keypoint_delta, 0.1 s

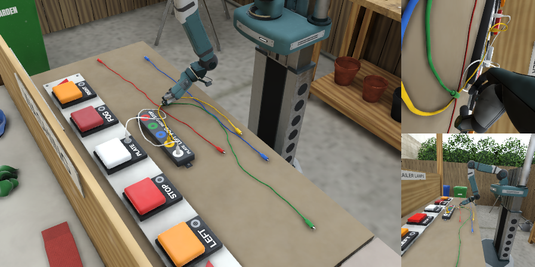R -151 972 1302, -74 61 27, -32 3 -95, 17, tips 17 25 106, 17 69 108, 7 43 74. Base. Camera 1005, 0 67 74, 100 0 0

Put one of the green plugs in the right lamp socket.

R498502499502500505500502497t500500500i500500500m500500500 B500500500
